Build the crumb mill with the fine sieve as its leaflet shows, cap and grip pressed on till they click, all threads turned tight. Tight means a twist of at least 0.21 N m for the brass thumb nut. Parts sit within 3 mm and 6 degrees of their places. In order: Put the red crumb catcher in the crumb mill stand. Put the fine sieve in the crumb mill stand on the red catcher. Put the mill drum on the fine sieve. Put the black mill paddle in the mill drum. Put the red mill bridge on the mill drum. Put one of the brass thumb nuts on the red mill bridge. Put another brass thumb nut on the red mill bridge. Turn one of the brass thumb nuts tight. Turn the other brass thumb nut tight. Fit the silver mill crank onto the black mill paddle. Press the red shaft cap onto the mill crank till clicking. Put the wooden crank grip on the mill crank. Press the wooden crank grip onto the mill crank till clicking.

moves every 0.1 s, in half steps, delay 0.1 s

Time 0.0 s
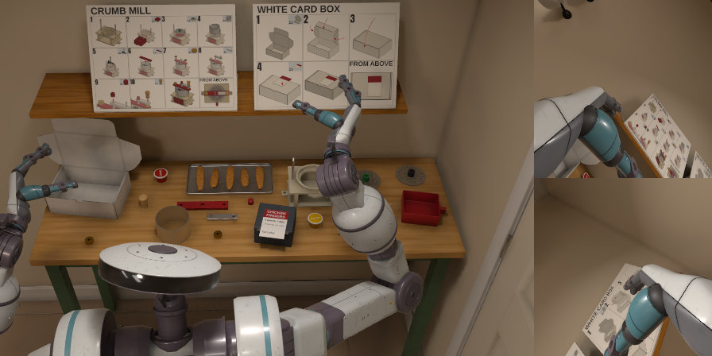C544 R535726563445484582583487554119t521486652i530630654m506630655e590843497 L361769539576491564565519426119t521513652i530370654m506370654e306881437

hold
B500502501
B499508503
B497517505
B496524507
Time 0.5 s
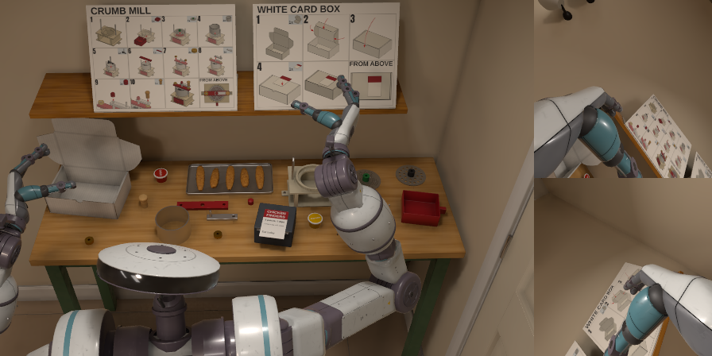C544 R533726564444484582583487554119t521486652i530630654m506630655e588843498 L359768538576492565565520427119t521513652i530370654m506370654e305881436

B495528509
B495530510
B495530509
B495527508
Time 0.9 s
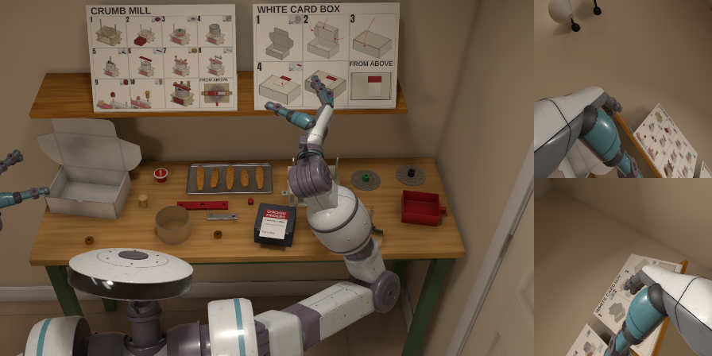C544 R515726562442484580582487556119t521486652i530630654m506630655e574843498 L342769532574491567567519428119t521513652i530370654m506370654e293881429

B496521506
B498514504
hold
hold
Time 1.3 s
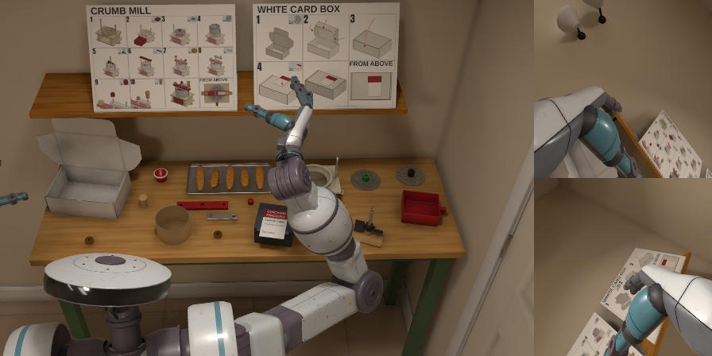C544 R503725560441484579581487558119t521486652i530630654m506630655e563843497 L331769527573491568568519430119t521513652i530370654m506370654e282881423

hold
hold
hold
hold
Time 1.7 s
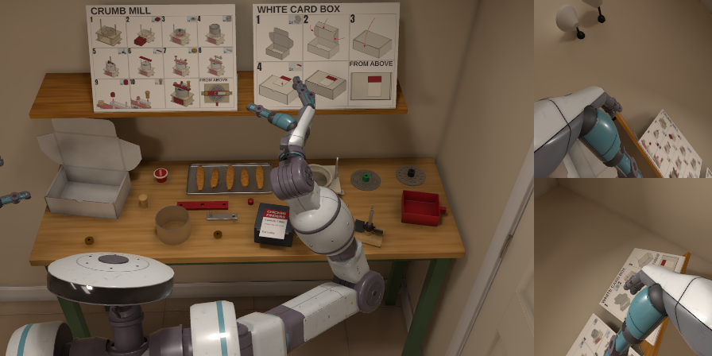C544 R505726561441484579581487558119t521486652i530630654m506630655e563843497 L332769528573491568568519429119t521513652i530370654m506370654e283881423

hold
hold
hold
hold
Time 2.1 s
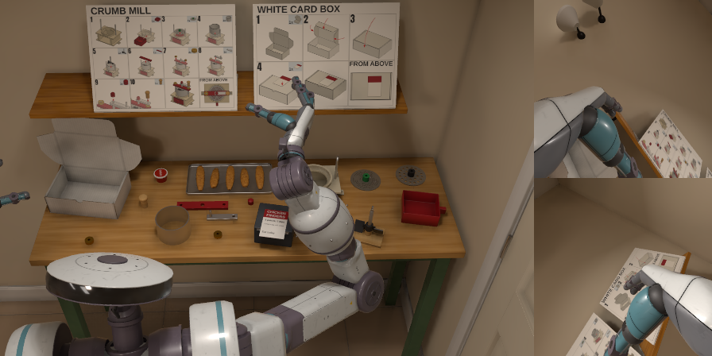C544 R504726561441484579581487558119t521486652i530630654m506630655e563843497 L332769528573491568568519429119t521513652i530370654m506370654e283881423

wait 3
Lm500501500
Li497500500m500518500
Li494500500m500550485
Li493500499m502567457
Li494500499m503555442
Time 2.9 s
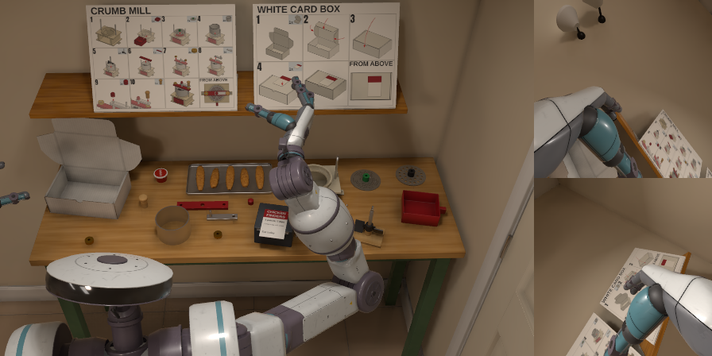C544 R504726561441484579581487558119t521486652i530630654m506630655e563843497 L332769528573491568568519429113t521514652i527371654m506391653e283881423

Lm503527454
hold
Lm500502493
hold
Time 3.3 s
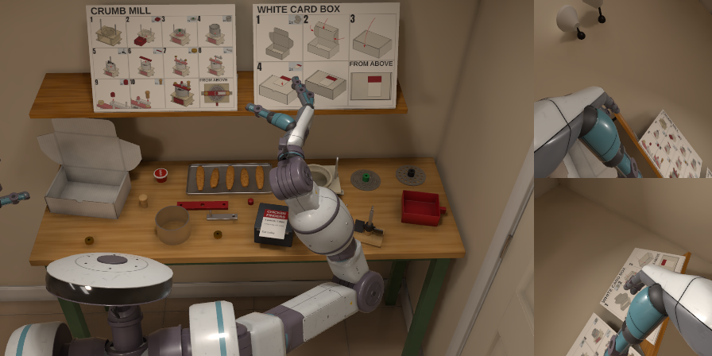C544 R504726561441484579581487558119t521486652i530630654m506630655e563843497 L332769528573491568568519429085t521514652i521371653m509445595e283881423

Lm500500499
hold
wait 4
L518506511498504502500t500497501i500510502
L539512526495508507500t500494501i500513502
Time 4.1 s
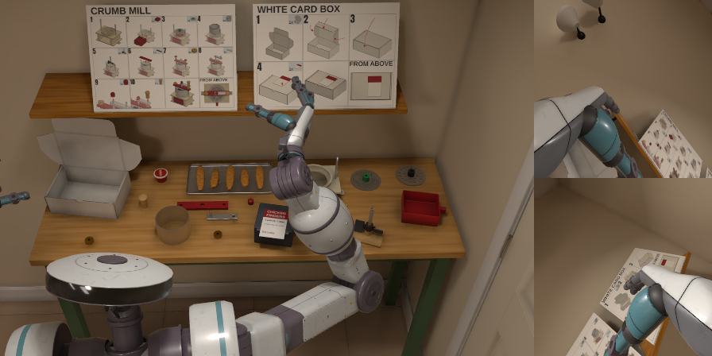C544 R504726561441484579581487558119t521486652i530630654m506630655e563843497 L332769528573492568568519429085t521514652i521371653m509446593e283881423

L561516541494512511500t500491501i500515501
L579522550492514513500t500489500i500512500
L589526551490514514500t500489500i500511500
L593526548490514514500t500489500i500511500
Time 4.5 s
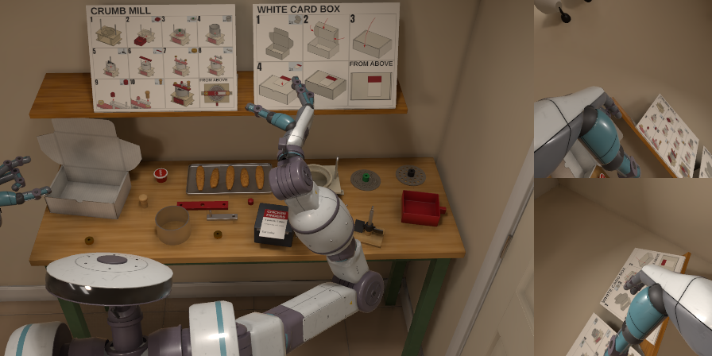C544 R504726561441484579581487557119t521486652i530630654m506630655e563843497 L347774537579501561559521422065t522503653i521389654m509446593e280876430

L596528544492514515500t500489500i500506500
L599530537492512515500t500489500i500506500
L600530531490510514500t500499500i500502500
L601530527490508514500t500493500i501511500m500500499
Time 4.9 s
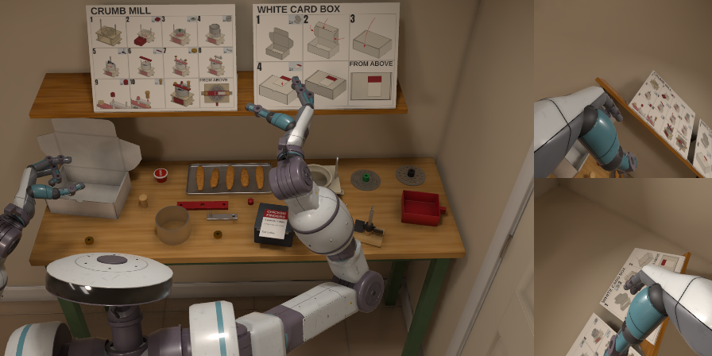C544 R504726561441484579581487557119t521486652i530630654m506630655e563843497 L368780546584514553550521416047t522490653i521398654m509446593e281870445

L603530522492508513500t500499500i500501500m499500500
L604532518492508513500t500495500m500500501
L604532516492508513500t500497500m500500501
L602532516492506513500
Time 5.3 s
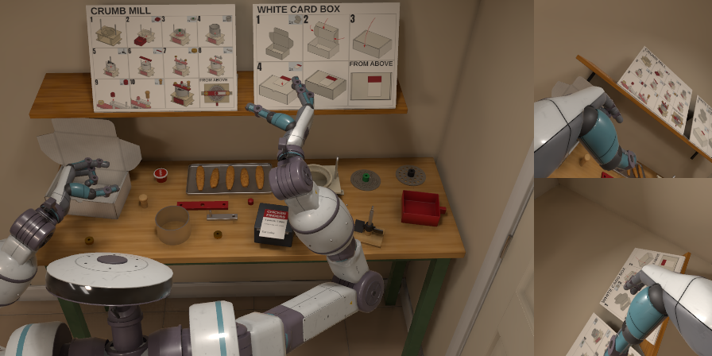C544 R504726561441484579581487557119t521486652i530630654m506630655e563843497 L391788550585525547543520412043t522487653i522401654m508446593e290869463

L602532516492506513500
L604532516492508513500e558488572
L604532516492508515500
L602530516492506515500
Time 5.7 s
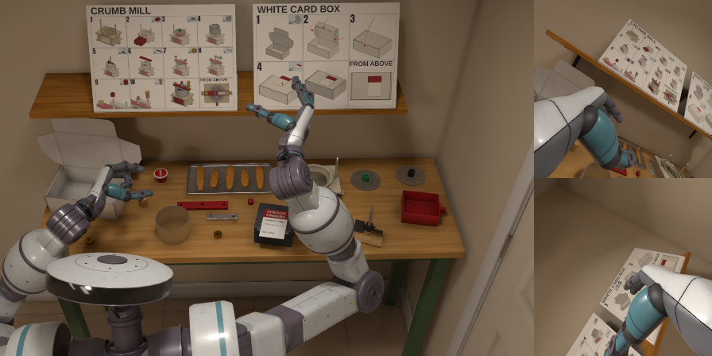C544 R504726561441484579581487557119t521486652i530630654m506630655e563843497 L414796554584536541536519409042t522485653i521400654m508446593e303868480

L602530516492506513500
L604532516492506513500e570486560
L604532516492506513500e570482556
L602532516494506513500e573482551
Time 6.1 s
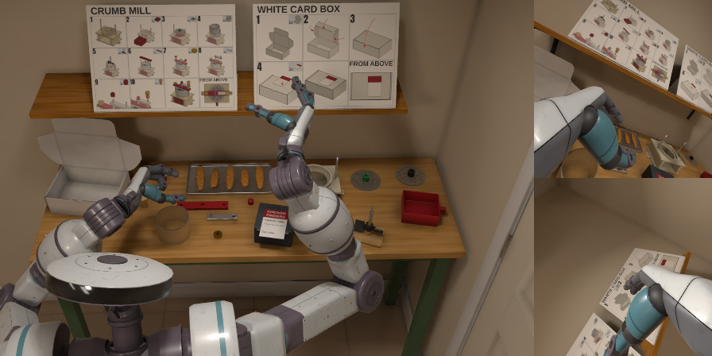C544 R504726561441484579581487557119t521486652i530630654m506630655e563843497 L436804557581547534530517406042t522485653i521400654m508446593e319866494

L602532516494506515500e577482549
L604532518492506515500e578480546
L604530518492506513500e580478544
L604530516494506513500e581478540
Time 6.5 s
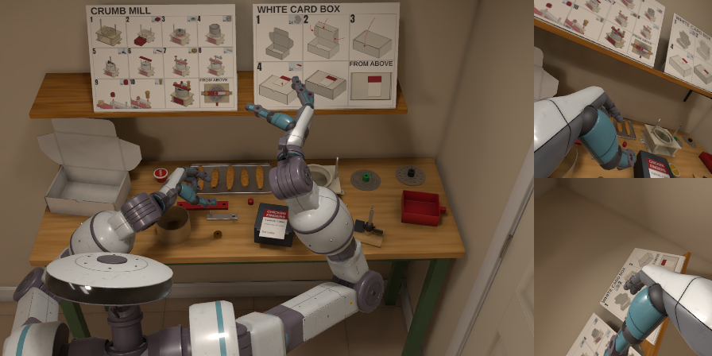C544 R504726561441484579581487557119t521486652i530630654m506630655e563843497 L459811561577558527523515404042t522485653i521400654m508446593e336862505

L604532516494506513500e582478534
L604530518492506513500e584474531
L604530518492506513500e585472527
L604532516494506513500e581466526
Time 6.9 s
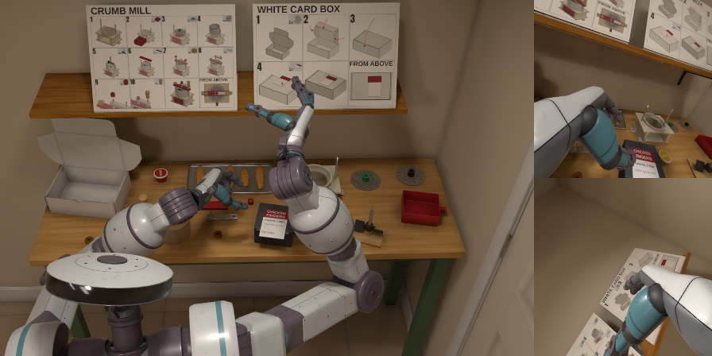C544 R504726561441484579581487557119t521486652i530630654m506630655e563843497 L482819564572567520517511402042t522485653i521400654m508446593e354857513

L606534516494506513500e560436533
L606536516494506513500e543402542
L600536517494504511500e539386540
L593538514493504509500e541388532
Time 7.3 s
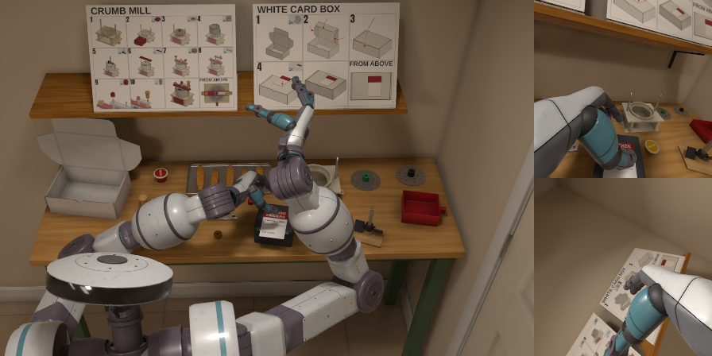C544 R504726561441484579581487557119t521486652i530630654m506630655e563843497 L505827568565575514512508401042t522485653i521400654m508446593e368842520

L573530513495504507500e536410521
L548522509497504505500e526438512
L523512504498502502500e515466506
hold
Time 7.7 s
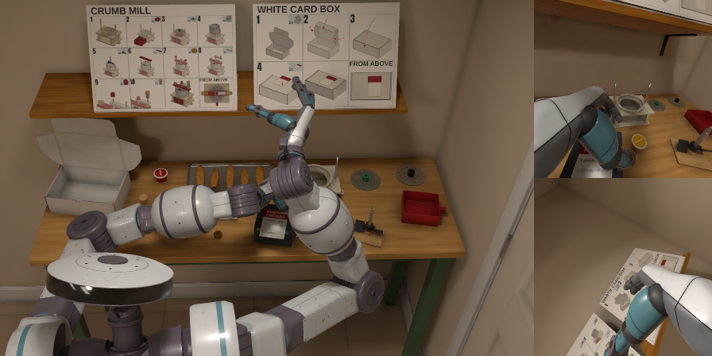C544 R505726561441484579581487558119t521486652i530630654m506630655e563843497 L519834570561579510509506401042t522485653i521400654m508446593e377823525

hold
L498498500
hold
hold
hold
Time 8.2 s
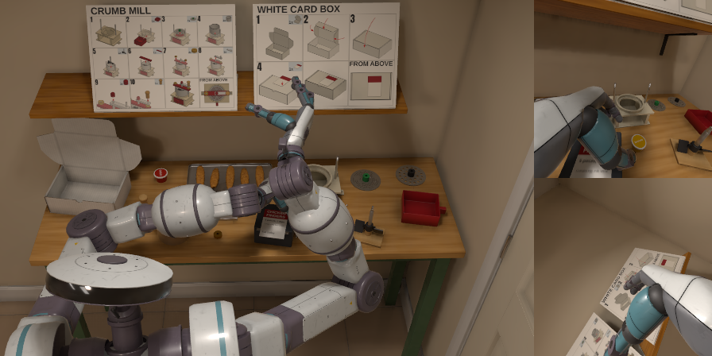C544 R504726561441484579581487558119t521486652i530630654m506630655e563843497 L519834570561579510509506401042t522485653i521400654m508446593e377822525

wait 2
L509510507e505480503
L522522513498502502500e511460504
L533534517497504505500e521446505
L538542520497502505500e529440504
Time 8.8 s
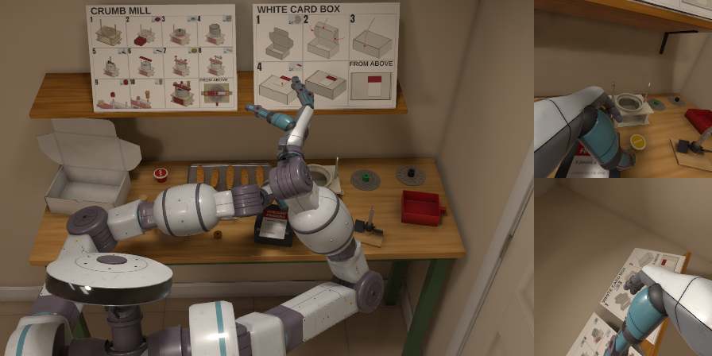C544 R504726561441484579581487558119t521486652i530630654m506630655e563843497 L521836572561579509508505400042t522485653i521400654m508446593e378818526

L529538520499502504500e527448502
L519526515498502502500e522472501
L509512507
L502504502
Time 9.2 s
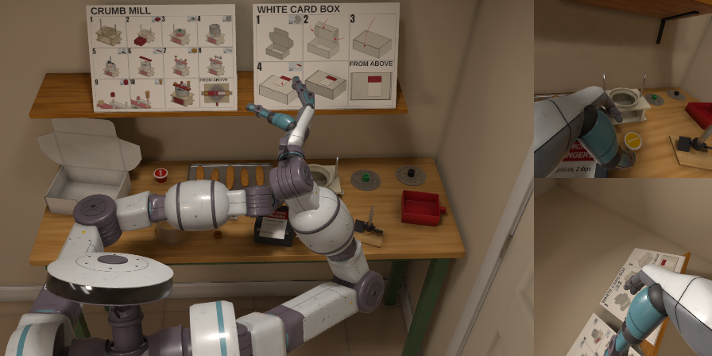C544 R505726561441484579581487558119t521486652i530630654m506630655e563843497 L527843575559581507506504400042t522485653i521400654m508446593e384808526

hold
hold
hold
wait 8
L515510506500500502500
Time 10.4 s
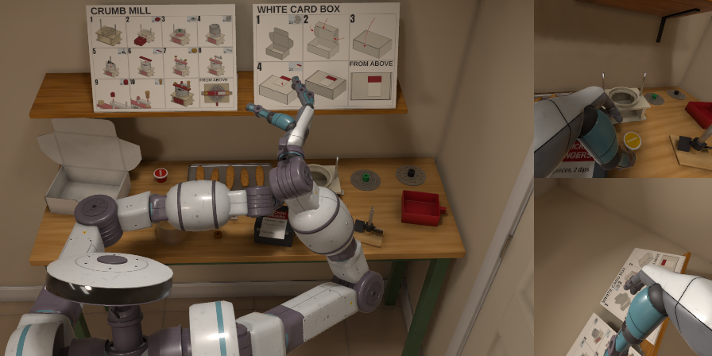C544 R504726561441484579581487558119t521486652i530630654m506630655e563843497 L528844576559581506506503400042t522485653i521400654m508446593e384808526

L532522513498500502500
L541536514498502502500
L534542513498502502500e540516494
L519544507e526516496
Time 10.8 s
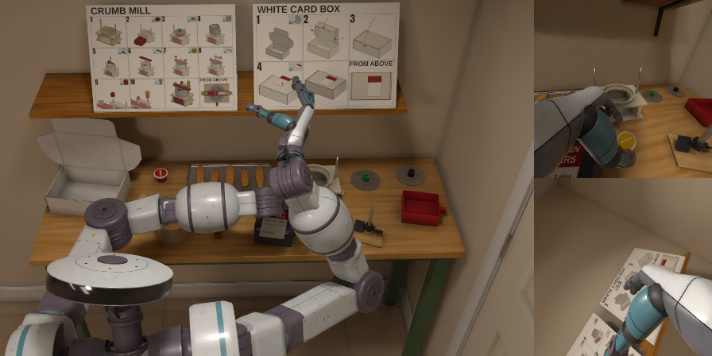C544 R505726561441484579581487558119t521486652i530630654m506630655e563843497 L534850578557582505505502400042t522485653i521400654m508446593e390810525

L507542503
L500536500
L500528500
L500516500
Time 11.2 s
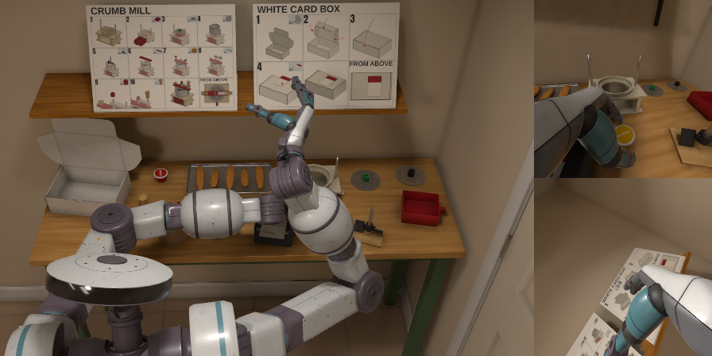C544 R504726561441484579581487558119t521486652i530630654m506630655e563843497 L535858579557582505505502400042t522485653i521400654m508446593e394815524

hold
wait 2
Lt500496500i500504500
Lt500495500i500505500
hold
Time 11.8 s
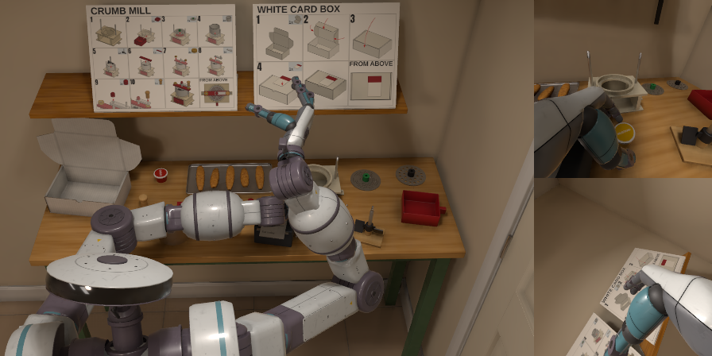C544 R504726561441484579581487558119t521486652i530630654m506630655e563843497 L536859579557582505505502400041t522484653i521400654m508446593e393816524

Lt500496500i500505500
Lt500496500i500505500
hold
Lt500496500i501504500
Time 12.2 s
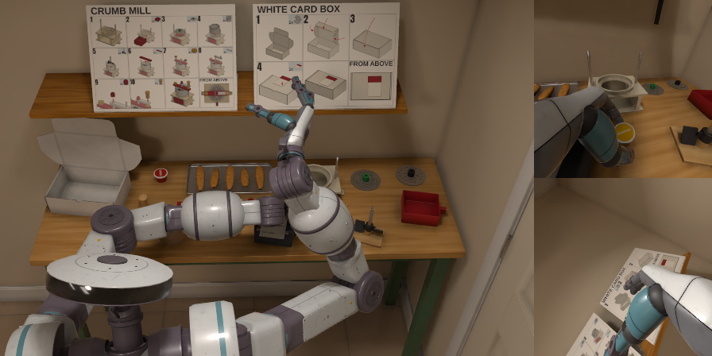C544 R504726561441484579581487558119t521486652i530630654m506630655e563843497 L536859579557582505505502400032t522479653i522407654m508446593e393816524

Lt500496500i501504500
Li501504500
Lt500501500i499500500
Lt501497499i500503499m500500498
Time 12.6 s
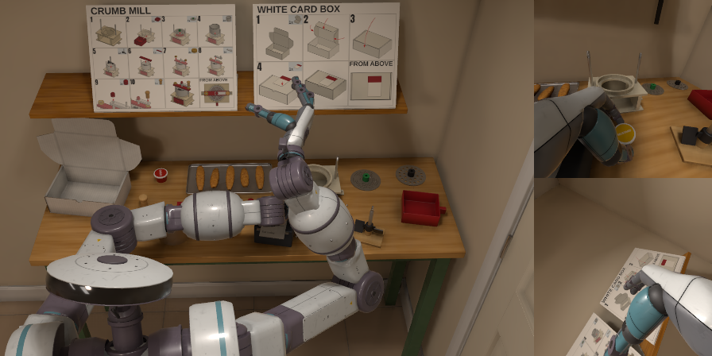C544 R504726561441484579581487558119t521486652i530630654m506630655e563843497 L536859579557582505505502400027t521476653i522410655m508446593e393816524

Lt500493499i500507499m500501496
Lt501491499i501508499
Lm500500496
Lt501491499i501509499m500500496
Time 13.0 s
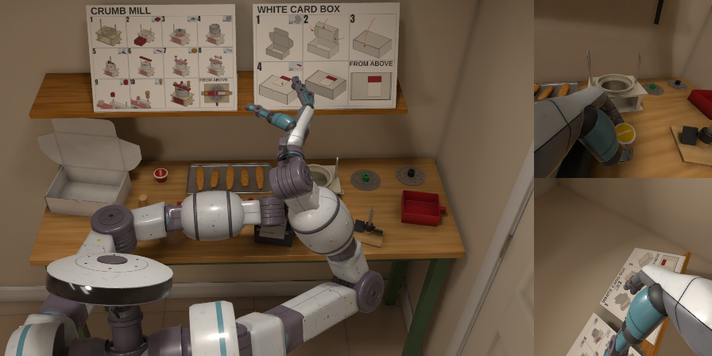C544 R504726561441484579581487558119t521486652i530630654m506630655e563843497 L536859579557582505505502400025t521474653i522411654m509446590e393816524

Lm500500496
Lt500491499m500500496
Lm500500496
hold
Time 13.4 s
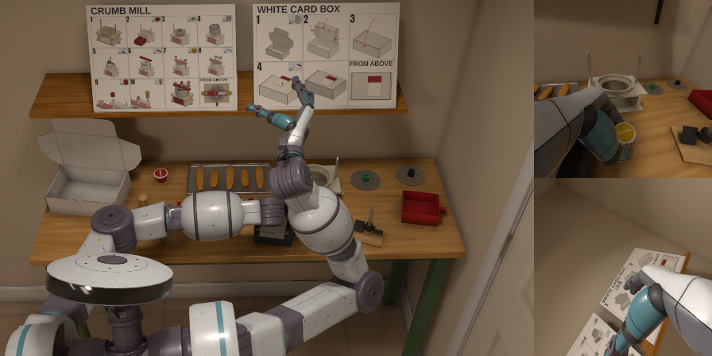C544 R504726561441484579581487558119t521486652i530630654m506630655e563843497 L536859579557582505505502400024t522474653i522412655m509446585e393816524

Re512494488 Lm500500496
Re533480468
Re549470454
Re553466449 Lm500499498
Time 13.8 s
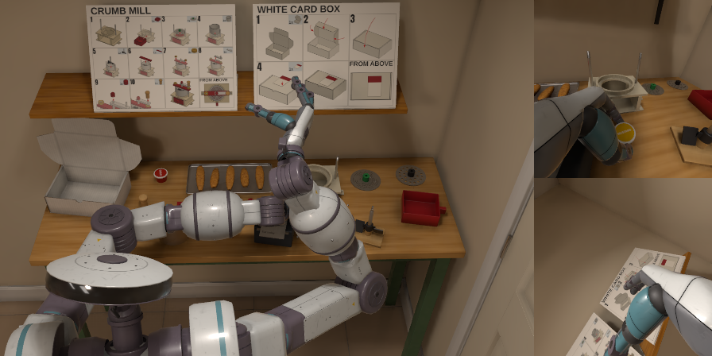C544 R504726561441484579581487558119t521486652i530630654m506630655e566841494 L535859579557582505505502400024t521473653i522412655m509446581e393816524

Re549462450
Re546460448
R502500500e544458446
Re540456447
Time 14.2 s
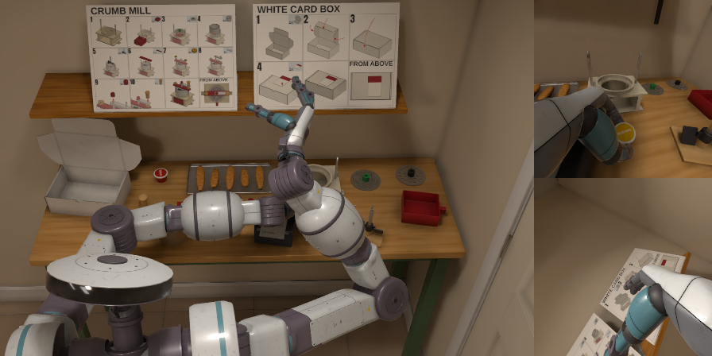C544 R504726561441484579581487558119t521486652i530630654m506630655e577833483 L536859579557582505505502400024t521473653i522412655m509445579e393816524

Re538454447
Re536452446
Re532448446
Re530448447
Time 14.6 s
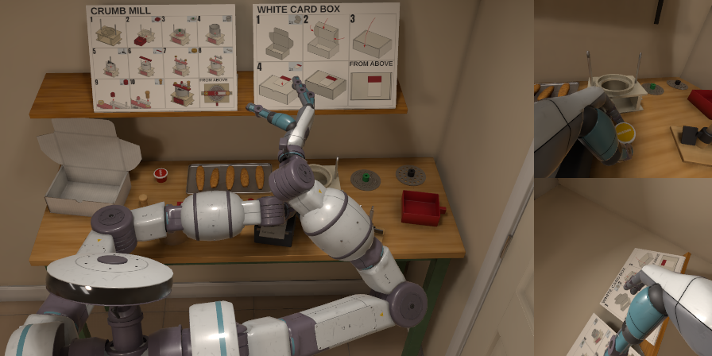C544 R504726561441484579581487558119t521486652i530630654m506630655e585823472 L536859579557582505505502400024t521473653i522412655m509445579e393816524

Re525452452
hold
hold
R500502502
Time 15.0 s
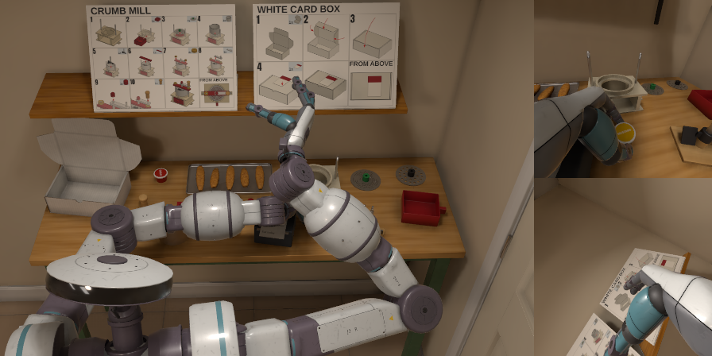C544 R504725560441484579581487558119t521486652i530630654m506630655e590814463 L536859579557582505505502400024t521473653i522412655m509445579e394816524

hold
hold
hold
Rm500499500
Ri497500500m500482500
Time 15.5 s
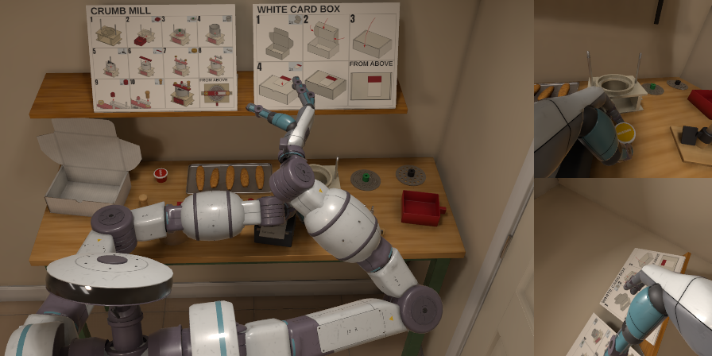C544 R504726561441484579580487558119t521486652i530630654m506630655e590815463 L536859579557582505505502400024t521473653i522412655m509445579e394816524

Ri494500500m500450485
Ri493500499m502433457
Ri494500499m503445442
Rm503473454
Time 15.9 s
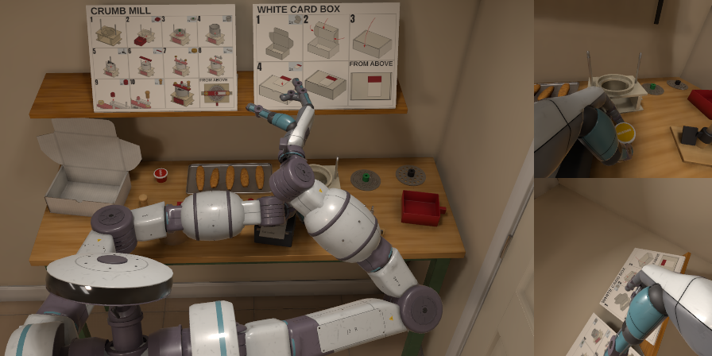C544 R504726561441484579580487558093t521486652i524629653m506570628e590815463 L536859579557582505505502400024t521473653i522412655m509445579e394816524

hold
Rm500498493
Lt502491499m500499500
hold
